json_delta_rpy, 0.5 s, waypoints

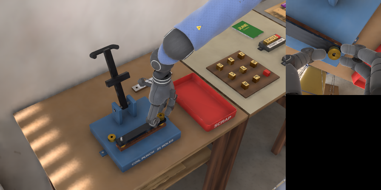R 596 89 887, -1 1 -100, 42 -91 -1, 29, tips 0 -27 159, 15 24 160, -15 25 161. Camera -11 579 1779, 58 -40 -71, -57 -82 -1

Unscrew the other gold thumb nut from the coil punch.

{"arm": {"position": {"x": 0.7, "y": -0.8, "z": -1.0}, "rotation": {"roll": -0.7, "pitch": -0.2, "yaw": -57.3}, "grip": 0.18, "thumb": {"thumb_x": 0.0, "thumb_y": 0.3, "thumb_z": 0.0}, "index": {"index_x": 0.0, "index_y": 0.0, "index_z": -0.1}, "middle": {"middle_x": 0.0, "middle_y": -0.3, "middle_z": 0.0}}}
